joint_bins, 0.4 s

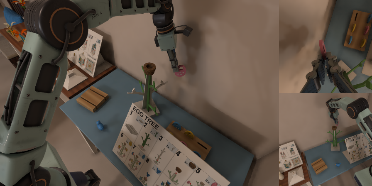R joints -24 41 -20 64 -6 67 65, 680 46 328, 21 -30 -93, -81 -59 0, 5. Torso joints 411. Base. Camera 189 -236 780, 45 47 -76, 73 -68 1

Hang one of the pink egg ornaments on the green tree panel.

106 135 138 127 122 119 125 0 128 128 128 128
